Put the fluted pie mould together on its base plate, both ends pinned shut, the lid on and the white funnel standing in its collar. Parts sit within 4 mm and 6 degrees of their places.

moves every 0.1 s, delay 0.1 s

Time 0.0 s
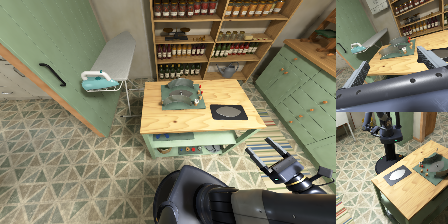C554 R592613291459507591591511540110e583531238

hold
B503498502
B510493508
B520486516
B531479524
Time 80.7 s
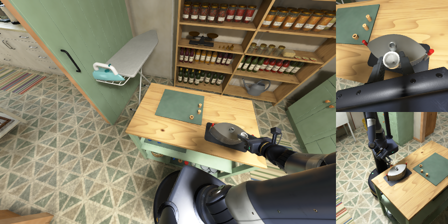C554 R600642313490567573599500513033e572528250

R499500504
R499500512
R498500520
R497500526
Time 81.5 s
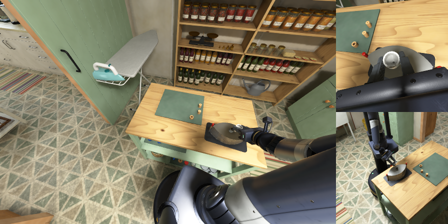C554 R599643328491568573599500512033e573530258

R499507506
hold
R500500499
hold
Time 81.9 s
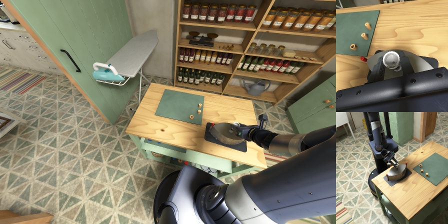C554 R598645330491567573599500512033e575531260

hold
R500501499
R500503499
R500504500
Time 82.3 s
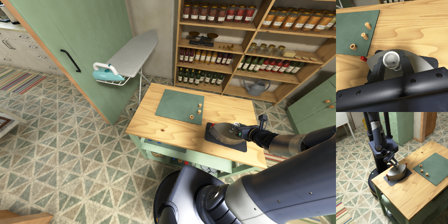C554 R598646330491567573599500512033e575531261

R500505500
R500505499
R500505499
R500505499
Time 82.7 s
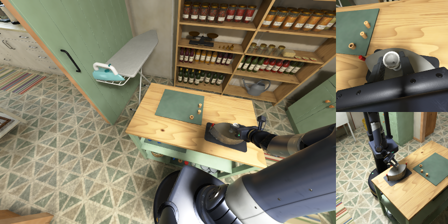C554 R598648330491567573599500512033e577532262

R500505500
R500505500
R500505499
R500505499
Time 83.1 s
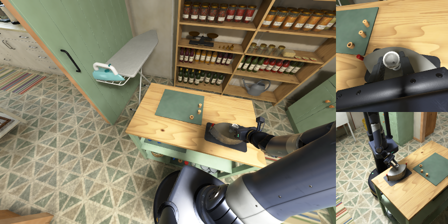C554 R598650330491567573599500512033e579533264

R500505499
R500503500
hold
R500501500
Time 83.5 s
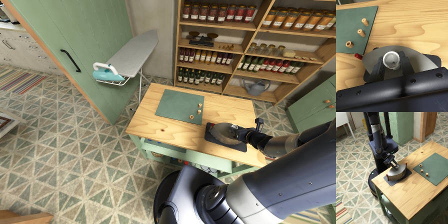C554 R598652330491567573599500512033e580534265

hold
hold
R500500499500500500520
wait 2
R501498499
R501493493
R502486485
R502479477
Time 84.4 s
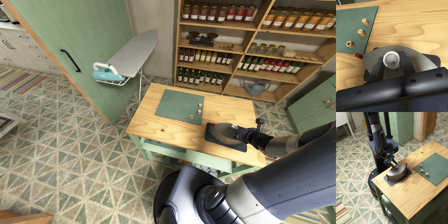C554 R599649327491567573599500512049e578532261

R503474471
R504470466
R504467464
R503469466
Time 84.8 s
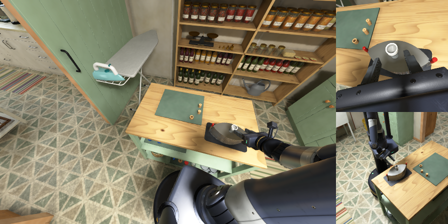C554 R600638315491567574599500512053e565526247

R503475472
R503481479
R502486485
R501492493
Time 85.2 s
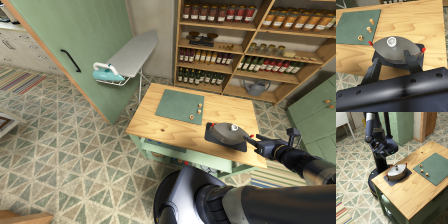C554 R602628304491567574599500512053e555524240

R501497498
hold
hold
hold
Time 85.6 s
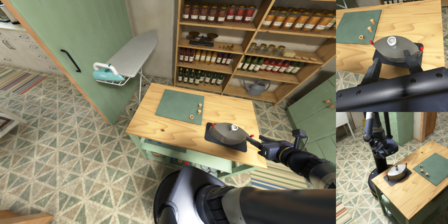C554 R602626303491567573599500512053e554524240

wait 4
R506506502500503500480
R512512504499506500500
R518517506499510500500
R522520508499513500500
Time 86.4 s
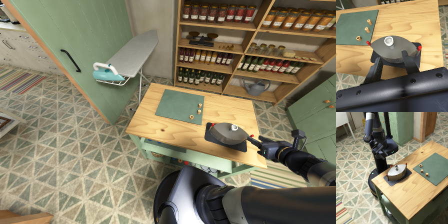C554 R605630304495568573600500506036e560525242

R526524509499515500500
R529526510499517500500
R529529511499517500500
R526530514499514500500
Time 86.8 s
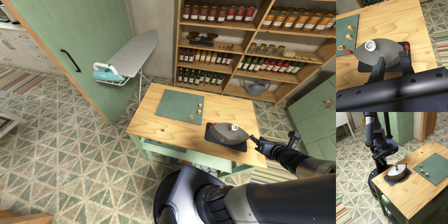C554 R618643309514569571598501480033e573528249

R519528518499509499500
R512524520499504499500
R507519518
R505514515
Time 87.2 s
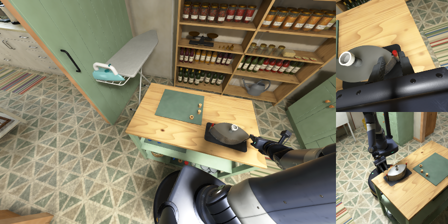C554 R624654317520570568596500472033e585534260

R504511512
R503509510
R502505506
R500502502
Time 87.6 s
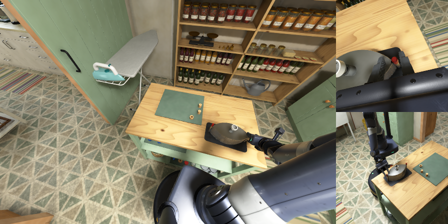C554 R626658321520570568596500472033e589538264

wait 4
R500499499
hold
hold
hold
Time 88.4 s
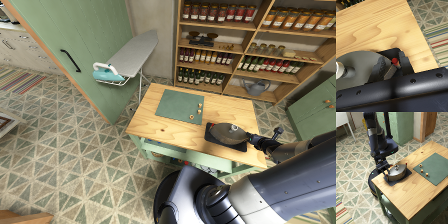C554 R626658321520570569596500472033e589538264

R500499499500500500467
hold
hold
hold
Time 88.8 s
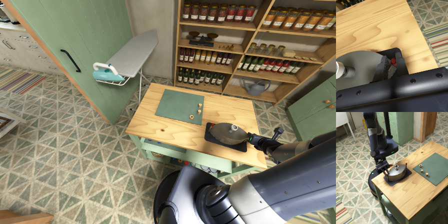C554 R626658321520570568596500472013e589538264

R499500500
hold
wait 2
R499500500500500500521
hold
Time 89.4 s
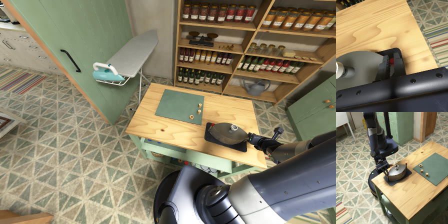C554 R626658321521570568596499472013e589538264

hold
hold
hold
hold
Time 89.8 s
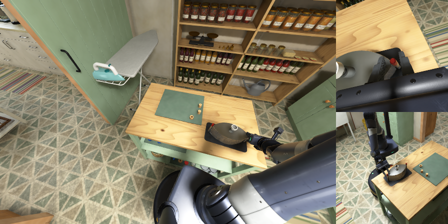C554 R626658321520570568596499472033e589538264

R499496496
R497490490
R495482482
R492475475
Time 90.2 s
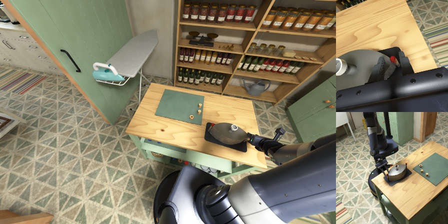C554 R624654317521570568596499472033e585534260

R490470470
R490467467
R490468468
R491471472
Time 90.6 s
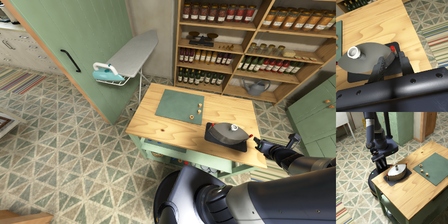C554 R620640304521570569596499472033e568526246

R493477477
R495484483
R497489489
hold
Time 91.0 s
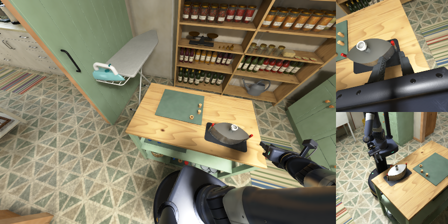C554 R618632296521570569596500472033e556524240

hold
hold
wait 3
R501500500
hold
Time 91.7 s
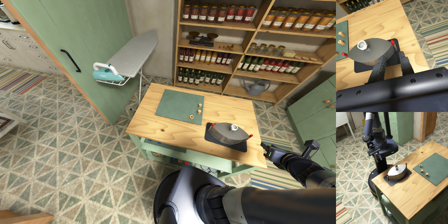C554 R618632296520570568596500472033e556524240

hold
hold
hold
hold
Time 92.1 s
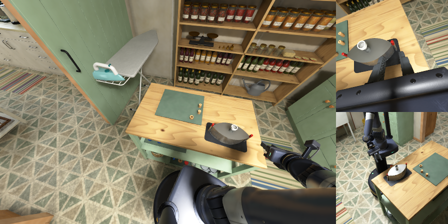C554 R618632296520570568596500472033e556524240

hold
hold
hold
hold
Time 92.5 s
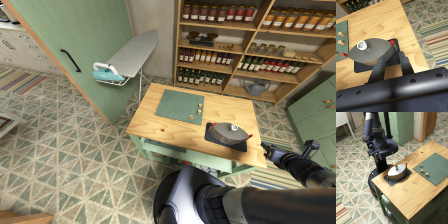C554 R618632296520570568596500472033e556524240

done
